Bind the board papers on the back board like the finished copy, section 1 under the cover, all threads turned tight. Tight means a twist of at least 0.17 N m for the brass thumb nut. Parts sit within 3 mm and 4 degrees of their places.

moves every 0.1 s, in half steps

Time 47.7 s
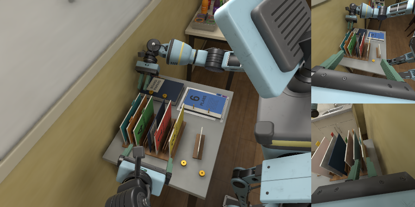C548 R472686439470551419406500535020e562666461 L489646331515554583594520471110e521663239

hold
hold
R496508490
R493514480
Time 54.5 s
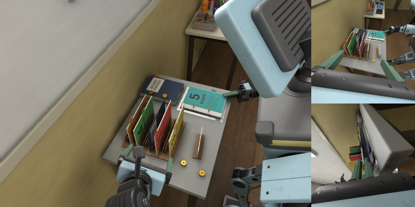C548 R578719452401506487505599511009e685689409 L489646331515554583594520471110e521663239

R550490518
R548476519
R529440512501498502500
R498410501505494503500
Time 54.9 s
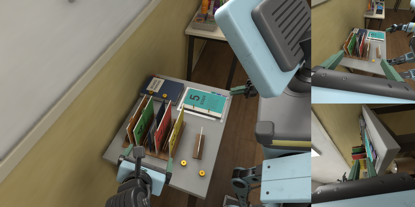C548 R587713456401505487504599511020e689683408 L489646331515554583594520471110e521663239

R462418490517484507500
R433444484529474512500
R416464483536468517500
R413472482538466517500
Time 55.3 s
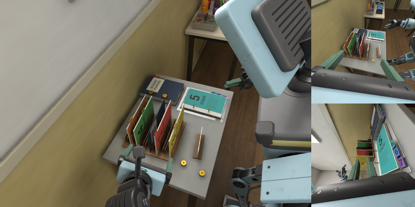C548 R575699453404501471493595529020e687686420 L489646331515554583594520471110e521663239

R415476481538468517500e438546588
R416478480537468515500e430540590
R416480480537468515500e424532592
R418480481537466515500e416522596
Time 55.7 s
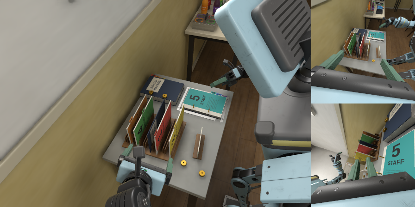C548 R559695450412501452474584548020e672694440 L489646331514554583594520471110e521663239

R419480483537466515500e408514593
R417478484537468515500e401508588
R416480483538468517500
R419482483540468516500
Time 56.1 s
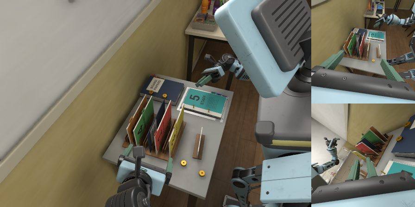C548 R539690445429509430449561560020e651697459 L489646331514554583594520471110e521663239

R419482486539468514500
R419482486537468515500
R417480484538468517500
R416482485538468517500
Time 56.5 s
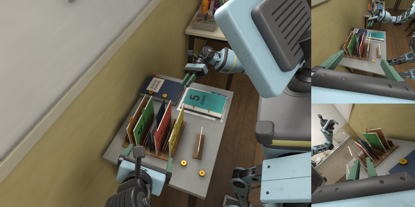C548 R521686442445523420428536559020e625693471 L489646331514554583594520471110e521663239

R416482488537468515500e364472514
R419482488537468515500
R420482487537468515500
R421486489534470515500
